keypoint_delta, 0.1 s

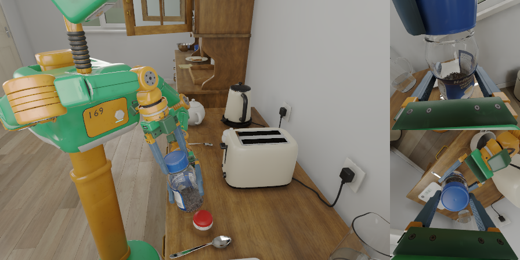R -50 368 480, 29 96 -4, 65 -16 74, 65. L -21 463 453, 13 19 -97, -96 27 -8, 74. Camera 1419, 0 49 87, 100 -1 0

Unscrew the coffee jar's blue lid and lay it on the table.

R500501501530488484465513502 L500499502510499501490503499
